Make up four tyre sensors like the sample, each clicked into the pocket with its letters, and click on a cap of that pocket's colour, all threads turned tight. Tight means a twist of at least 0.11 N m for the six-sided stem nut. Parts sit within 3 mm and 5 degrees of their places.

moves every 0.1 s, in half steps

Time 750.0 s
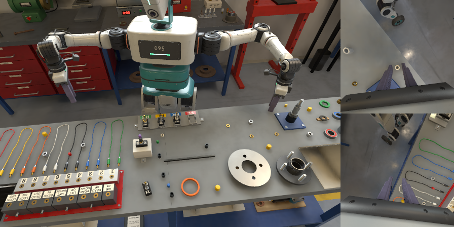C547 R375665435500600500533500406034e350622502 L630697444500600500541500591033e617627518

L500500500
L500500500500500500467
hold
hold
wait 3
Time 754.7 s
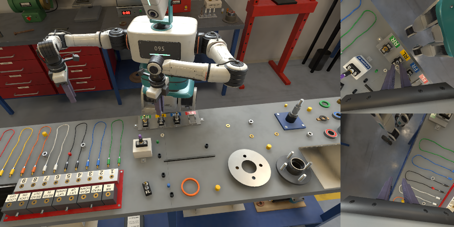C547 R375665435500600500533500406034e350622501 L482677420500600500541500591016e557614410

L502510501
L502516501
L501520498
L500524500
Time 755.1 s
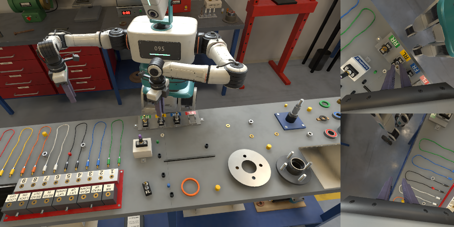C547 R375665435500600500533500406034e350622501 L483680420500600500541500591016e557616410

L500526500
L500532500
L500538500
L500534500
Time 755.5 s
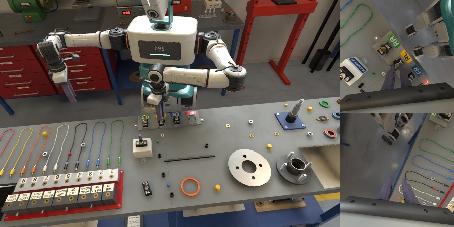C547 R375665435500600500533500406034e350622501 L483687420500600500541500591016e557620409

L500526500
L500514500
hold
hold
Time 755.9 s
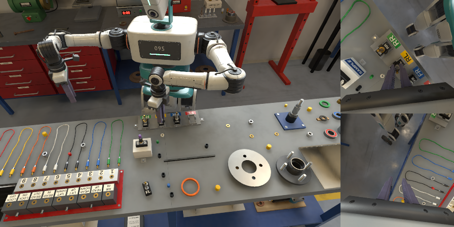C547 R375665435500600500533500406034e350622501 L483691420500600500541500591016e557621409

L500504500500500500511
hold
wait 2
L500500500
hold
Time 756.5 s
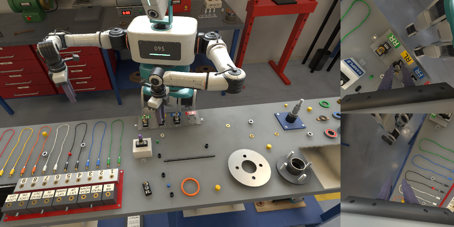C547 R375666435500600500533500406034e350622501 L483691420500600500541500591027e557622409

L500486500500500500503
L501462498
L507438498500500500505
L519418495
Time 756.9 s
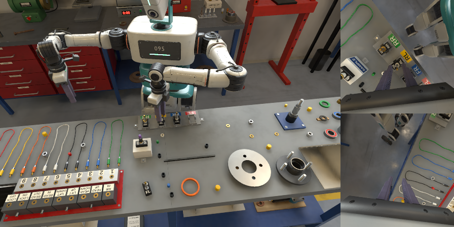C547 R375665435500600500533500406034e350622501 L483683420500600500541500591035e558618409

L546428491
L578462486
L598492481
L602506479
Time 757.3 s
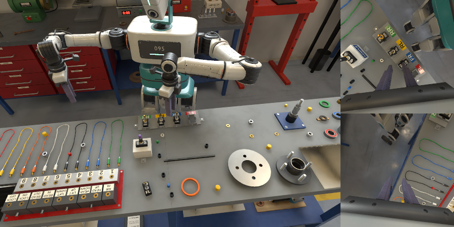C547 R376665435500600500533500406034e350622501 L498674417499600499541501591035e573615414

L603510480
L603512480e593510554
L603512480
L602510479
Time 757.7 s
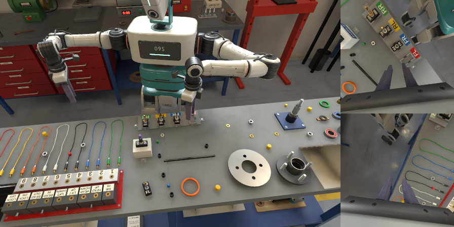C547 R375665435500600500533500406034e350623501 L521676413499600500541501591035e595618426

L602512479
L603512480
L603512480
L603512478
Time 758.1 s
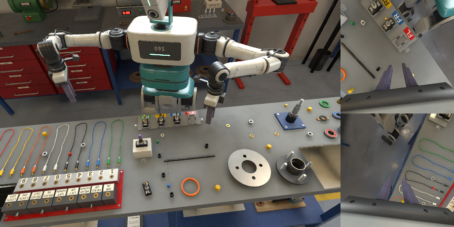C547 R376665435500600500533500406034e350623501 L544679408499600500541501591035e610621442

L602512479
L603510480
L603510480
L602512479
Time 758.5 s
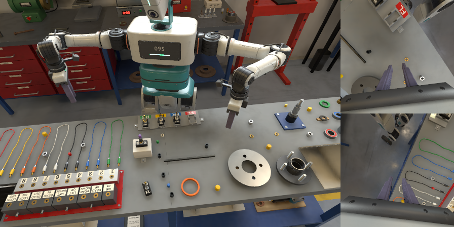C547 R375665435500600500533500406034e350623501 L566681403499600500541500591035e619623457

L602514479
L602518479
L586526482
L561542488
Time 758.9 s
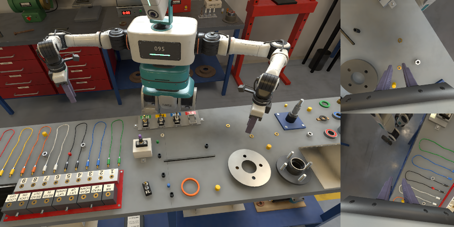C547 R375665435500600500533500406034e350623501 L586684399499600500541500591035e622624466

L535542492
L513526497
L500510500
hold
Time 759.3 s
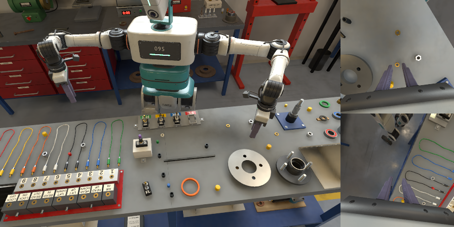C547 R375665435500600500533500406034e350623501 L592692398500600500541500591035e622624467

L500500500
hold
hold
L500516500
L500530500
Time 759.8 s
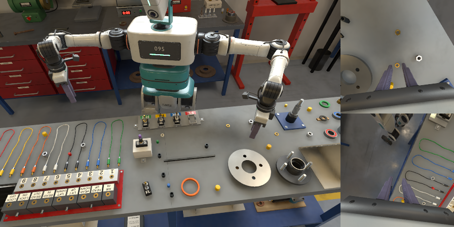C547 R375665435500600500533500406034e350623501 L592694398500600500541500591035e622625467

L500530500
L500520500
L498510499
hold
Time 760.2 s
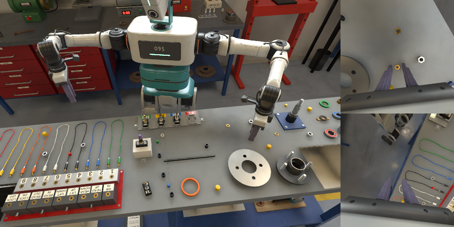C547 R375665435500600500533500406034e350623501 L592698398500600500541500591035e622625467

hold
L500500500500500500466
hold
hold
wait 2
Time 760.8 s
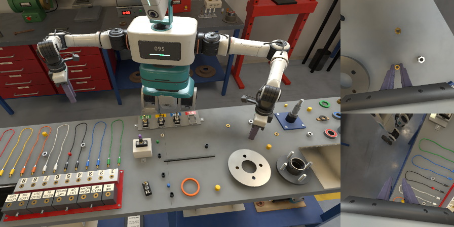C547 R375665435500600500533500406034e350623501 L592698398500600500541500591018e622625467

hold
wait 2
L497478500
L490454502
L466442511
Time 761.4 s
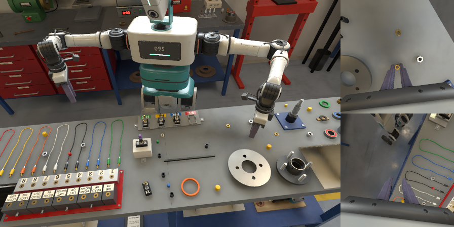C547 R376665435500600500533500406034e350623501 L591693398500600500541501591018e622625467

L439444518
L418460522
Re500502500 L407478523e489492463
L403486525e484492459
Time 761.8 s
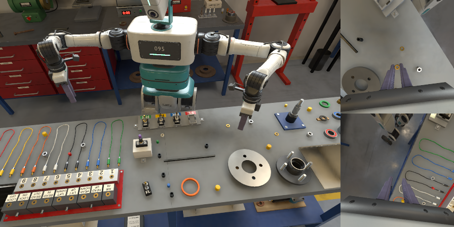C547 R375665435500600500533500406034e350623501 L574684403501600499541500591018e620624462

L403486527e481494454
L403488527e474494446
L403486525e471494438
Re502496501 L403486525e465492436
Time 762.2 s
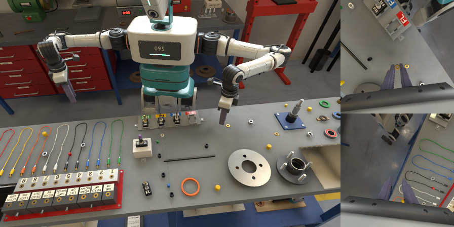C547 R376666435500600500533500406034e350623501 L553681408501600499541500591018e615622450

L405488526e457486432
L405486526
L403486525
L403486525
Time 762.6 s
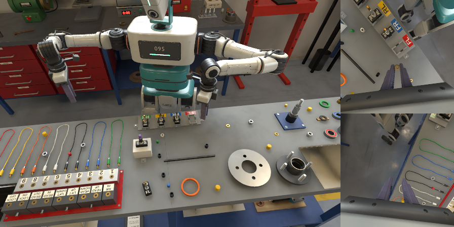C547 R376665435500600500533500406034e350623501 L535678414501600500541500591018e604619434

L405486526
L403486527
L406490524
L420500520e424486457
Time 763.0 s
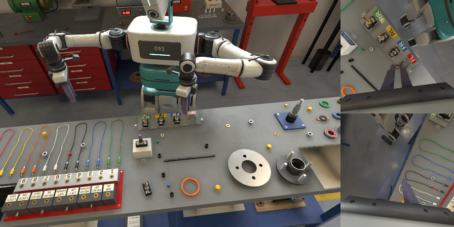C547 R375665435500600500533500406034e350623501 L514675420501600500541500591018e585616419

L438510517e441492471
L467514509
L490512502
L498506499
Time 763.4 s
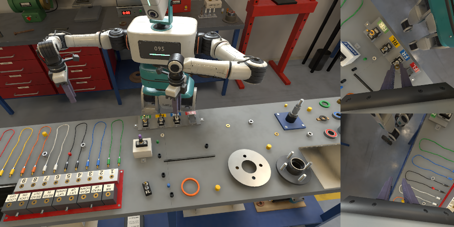C547 R375666435500600500533500406034e350623501 L502677423500600500541500591018e577616415

hold
hold
L502504501
L502508501
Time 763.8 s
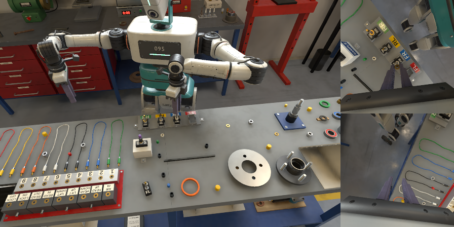C547 R375665435500600500533500406034e350623501 L503678423500600500541500591018e577616415

L500514500
L500520500
L500522500
L500522500
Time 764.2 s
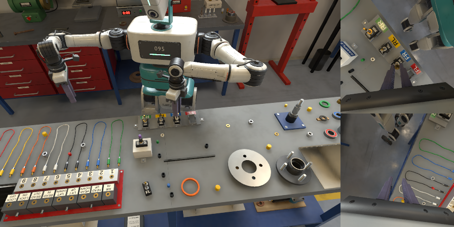C547 R375665435500600500533500406034e350623501 L503682422500600500541500591018e577618415

L500526500
L500530500
L500528500
L500522500
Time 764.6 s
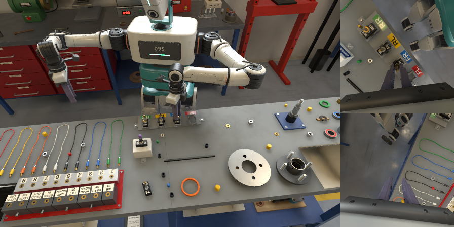C547 R375665435500600500533500406034e350623501 L503688422500600500541500591018e577621415

L500512500
hold
hold
L500502500501500498510
hold
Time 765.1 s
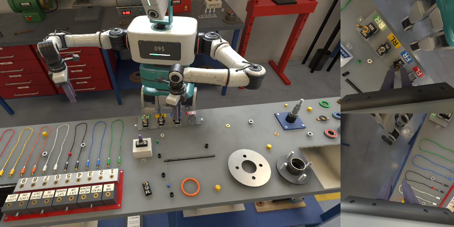C547 R375665435500600500533500406034e350623501 L503689422500600500541500591018e577622415

L500502500500500500500
hold
hold
hold
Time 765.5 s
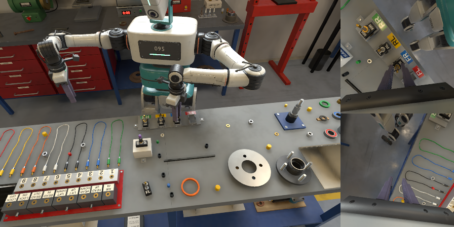C547 R375665435500600500533500406034e350623501 L502689422500600500541500591028e577622415

L502484501500496500503
L503460500500490500500
L515442497500478500504
L540438491500466500500
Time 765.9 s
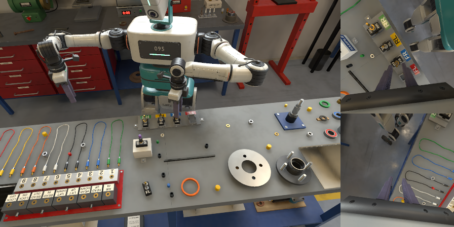C547 R375666435500600500533500406034e350623501 L505680422500600500529500596035e579618416

L566454489500458500500
L587482485500454500500e581494552
L596502483500454500500e587502565
L599508482501454498500
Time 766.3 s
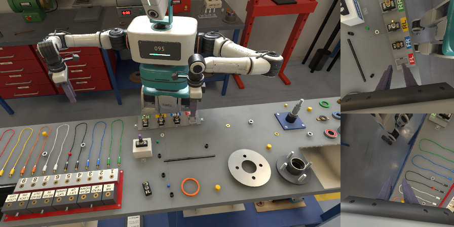C547 R376665435500600500533500406034e350623501 L524676418499600500495500600035e596616427

L598508484501454498500
L598508484501456498500
L599508482501456498500
L599506482498454499500
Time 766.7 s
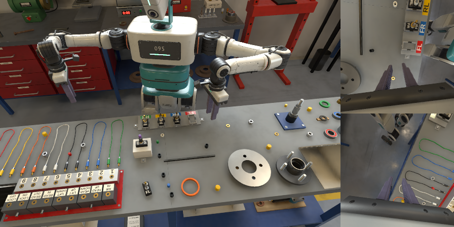C547 R375665435500600500533500406034e350623501 L546678415499600501461499592035e612620444

L599506482498454499500
L599508482500454497500
L599508482501454498500
L598508484501454498500
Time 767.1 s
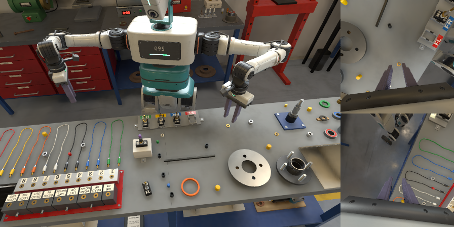C547 R375665435500600500533500406034e350623501 L565680411499600500435499576035e620623461

L598508484500456497500
L598508484498456499500
L598506481498454499500
L598506481500454497500
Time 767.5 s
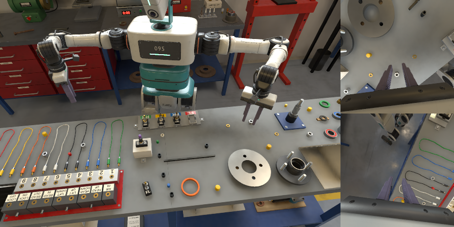C547 R376665435500600500533500406034e350623501 L589681407499600500411499545035e623623472

L598508481500454497500
L599508482498454499500
L598510484498456499500
L596512483498456499500
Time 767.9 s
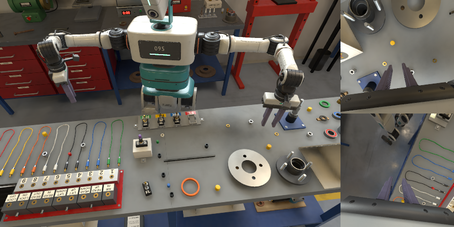C547 R376665435500600500533500406034e350623501 L611683403499600500401499512035e624623476

L582522484501460498500
L560540489501466498500
L535542492498478499500
L515526497498490499500
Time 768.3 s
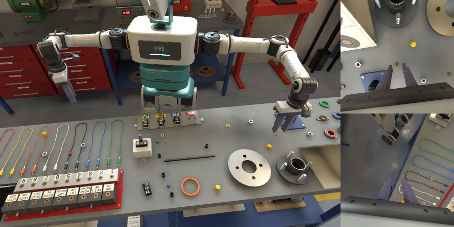C547 R376665435500600500533500406034e350623501 L623691401499600500401499490035e623623475

L503510500
Le500506503
Re500500500
hold
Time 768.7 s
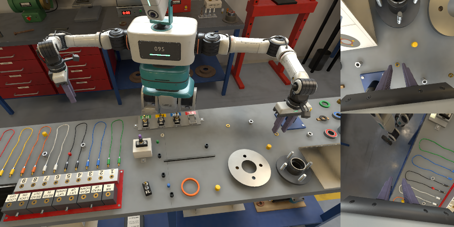C547 R376665435500600500533500406034e350623501 L623691401500600500401500489035e624624476

hold
L499518502
L498534499
L498532499
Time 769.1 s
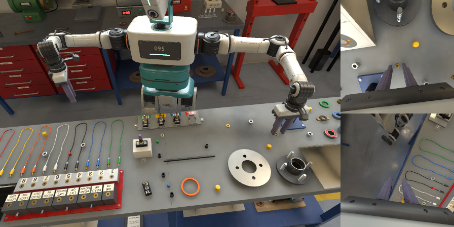C547 R376665435500600500533500406034e350623501 L622696401500600500401500490035e624624475

L500520500
L500510500
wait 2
L500500500500500500465
hold
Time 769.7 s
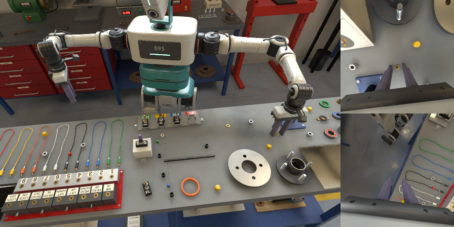C547 R375665435500600500533500406034e350623501 L622698401500600500401500490035e623624475

hold
hold
hold
hold
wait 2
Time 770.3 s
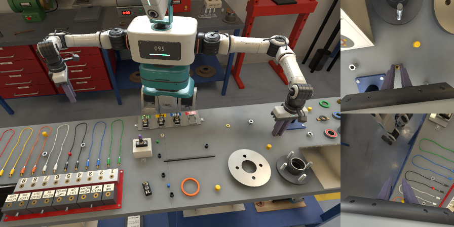C547 R375665435500600500533500406034e350623501 L622698401500600500401500490018e623624475

L497476500
L489452501
L459444506
L430448510
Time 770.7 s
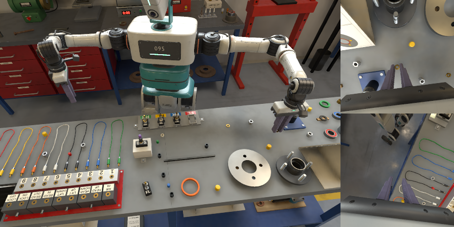C547 R376665435500600500533500406034e350623501 L618690401500600500401500489018e624623476

L410464512
L400480512
L396488514
L396490514
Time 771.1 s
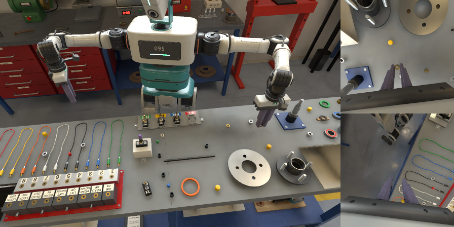C547 R375665435500600500533500406034e350623501 L597684404501600500401500489018e623623474

L396490514
L396488514
L396488514
L396488514
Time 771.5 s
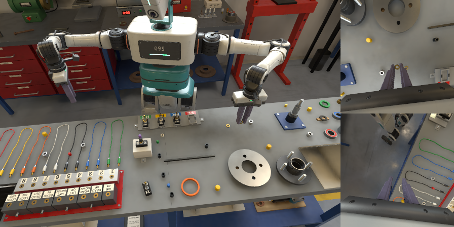C547 R375665435500600500533500406034e350623501 L575681407500600500401500490018e621624465

Re500502500 L397488512e479496434
L397488512e471494431
L396488514e462494423
L398490515e456494421
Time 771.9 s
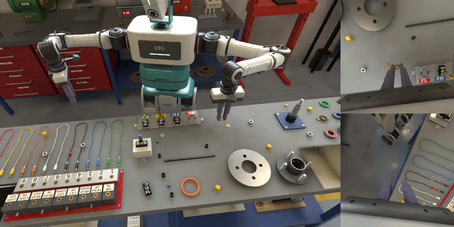C547 R375666435500600500533500406034e350623501 L555679410500600500401500489018e615623449

L399488514
L396488514
L396488514
L396490514
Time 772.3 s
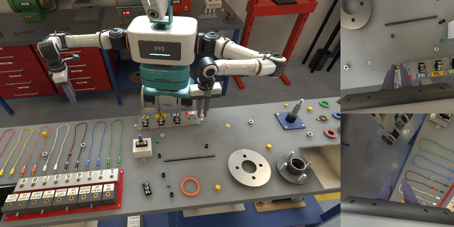C547 R375665435500600500533500406034e350624501 L529676414501600500401501490018e601621431

L397488512
L397488512
L396488514e407480446
L396488514
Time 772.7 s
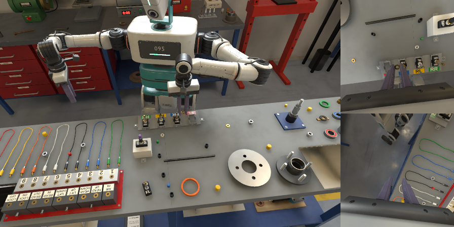C547 R375665435500600500533500406034e350623501 L509674417500600501401500490018e580618416

L399490514
L402498513
L420516510499500502500
L445532507
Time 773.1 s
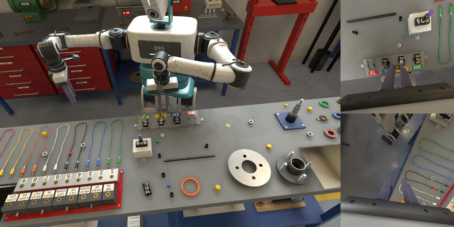C547 R375666435500600500533500406034e350623501 L486673420501600500401501489018e559616410

L473528504
L493514499
L500506500
hold
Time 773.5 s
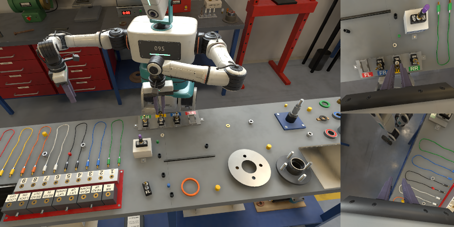C547 R376665435500600500533500406034e350623501 L482677420500600500401500489018e556618409

hold
hold
L501504498
L502508501
L502514501
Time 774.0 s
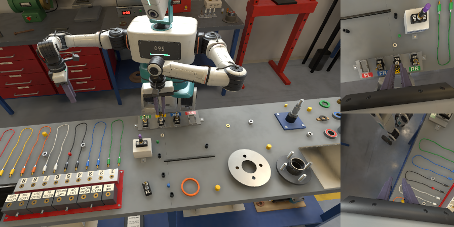C547 R375665435500600500533500406034e350623501 L483679420500600500401500490018e557619409

L500518500
L500522500
L500522500
L500526500
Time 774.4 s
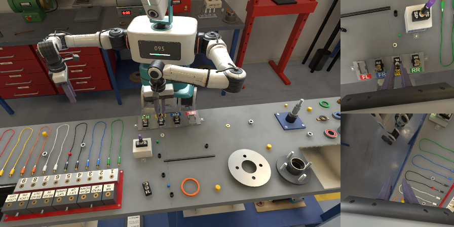C547 R375665435500600500533500406034e350623501 L483683420500600500401500490018e557621409

L500530500
L501530498
L501522498
L501512498
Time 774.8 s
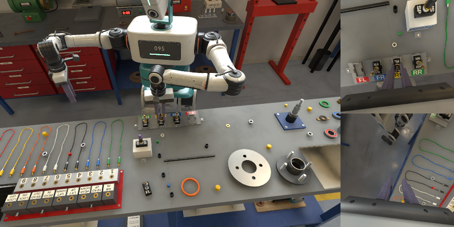C547 R375665435500600500533500406034e350623501 L483689421500600500401500490018e557624409

hold
hold
L500500500
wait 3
L500500500500500500510
hold
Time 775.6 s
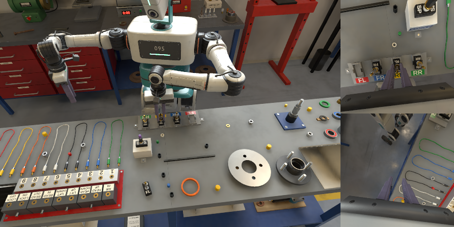C547 R375665435500600500533500406034e350623501 L483689421500600500401500489018e557624409

hold
hold
L500490500500498500500
L500466497500492500500
